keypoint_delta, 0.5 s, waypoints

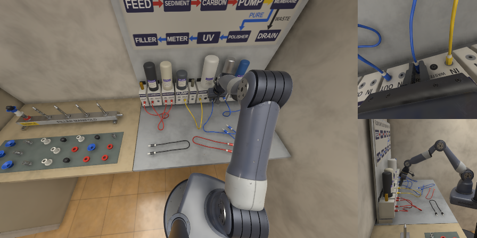R 233 596 597, -3 95 32, -100 -1 -9, 13. Base. Head 23 54. Camera 679, 0 81 58, 100 0 0

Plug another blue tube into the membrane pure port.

R498501514488496510514497512 B500500500 E499499
